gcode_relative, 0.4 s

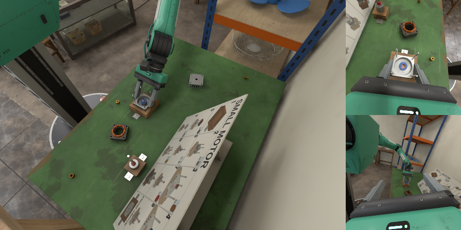R 323 -309 329, 14 99 -7, 90 -10 42, 110. L 488 97 45, 1 -63 -77, -100 0 -1, 57. Base. Camera 795 -177 617, -27 42 -87, 84 54 0

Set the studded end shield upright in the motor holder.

T2 G91 G1 X0.1 Y-0.4 Z5.9 A0.0 B0.0 C0.0 S70.3
